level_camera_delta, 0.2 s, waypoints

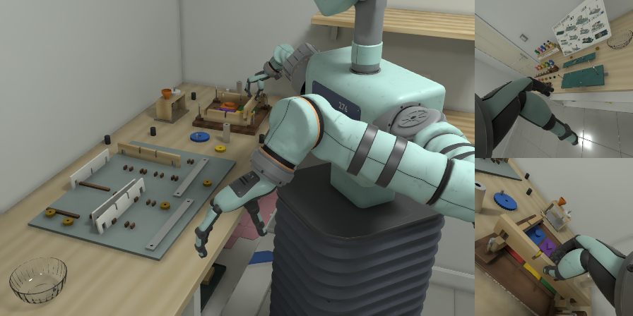R 77 727 1831, -5 100 2, -95 -5 29, 5, tips 13 32 105, 18 49 105, 4 50 105. L 1 466 606, 0 100 0, 91 0 42, 81, tips 13 10 103, 18 -89 104, 3 -90 105. Base. Camera 828, 1 48 88, 100 -2 0

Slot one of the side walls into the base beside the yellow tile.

R500503501501500501495t501513496i500492498m500495498 L500500500 B500500500
